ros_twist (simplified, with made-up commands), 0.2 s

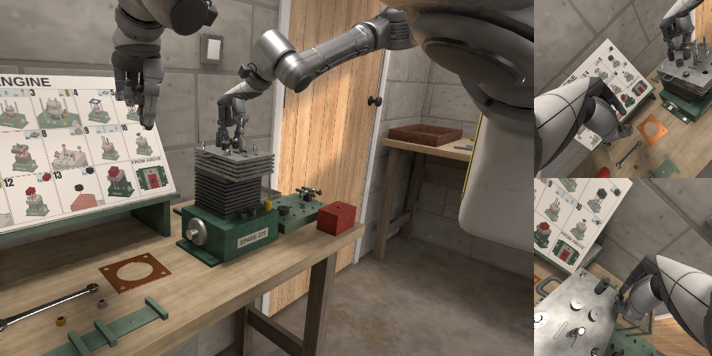R 696 -71 256, -1 1 -100, 100 4 -1, 7, tips 16 35 134, 17 67 135, 7 49 68, -11 47 60. L 595 214 332, 0 0 -100, -96 26 0, 11, tips 15 -31 134, 17 -70 135, 7 -47 80, -11 -43 71. Base. Camera 42 512 422, 64 -71 -29, -73 -68 6

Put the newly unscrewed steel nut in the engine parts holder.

right_twist: {linear: {x: 0.002, y: 0.004, z: 0.002}, angular: {x: 0.00, y: 0.01, z: -1.92}}
right_gripper: {position: 0.008}
right_thumb: {thumb_x: -0.002, thumb_y: -0.006, thumb_z: 0.001}
right_index: {index_x: 0.000, index_y: 0.007, index_z: 0.003}
right_middle: {middle_x: 0.000, middle_y: -0.008, middle_z: 0.037}
right_ring: {ring_x: 0.000, ring_y: -0.005, ring_z: 0.025}
left_twist: {linear: {x: 0.000, y: 0.003, z: -0.001}, angular: {x: 0.00, y: 0.00, z: 0.00}}
left_gripper: {position: 0.010}
left_thumb: {thumb_x: 0.000, thumb_y: 0.000, thumb_z: 0.000}
left_index: {index_x: 0.000, index_y: 0.000, index_z: 0.000}
left_middle: {middle_x: 0.000, middle_y: 0.000, middle_z: 0.000}
left_ring: {ring_x: 0.000, ring_y: 0.000, ring_z: 0.000}
cmd_vel: {linear: {x: 0.000, y: 0.000}, angular: {z: 0.00}}
